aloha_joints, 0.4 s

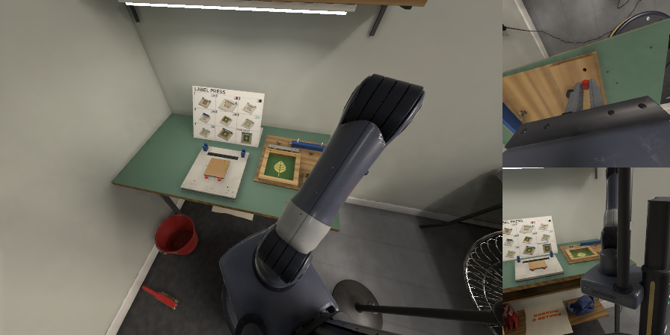R joints 66 41 95 0 44 62, 235 -396 75, 1 -1 -100, -79 62 -1, 15. Torso joints 510. Base. Camera 8 119 729, 56 -27 -79, -44 -90 0
[1.154, 0.717, 1.650, 0.002, 0.764, 1.082, 0.13, 0.510, 0.000, 0.000, 0.000]

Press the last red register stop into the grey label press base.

[0.952, 0.629, 1.761, 0.000, 0.742, 1.283, 0.00, 0.510, 0.000, 0.000, 0.000]
